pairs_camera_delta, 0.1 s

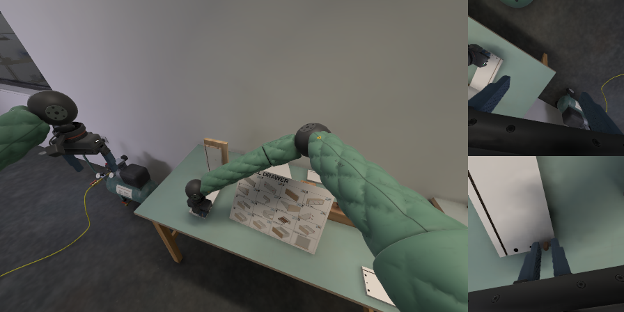R -162 299 853, 2 74 67, 93 22 -28, 17. L -464 39 556, 0 78 63, -100 0 0, 110. Base. Camera 802, 0 -78 -62

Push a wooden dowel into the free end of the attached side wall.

R: position x=-1 y=-4 z=-5 rotation rx=+0.1 ry=+0.0 rz=+0.0 | L: position x=+0 y=+0 z=+0 grip=+1
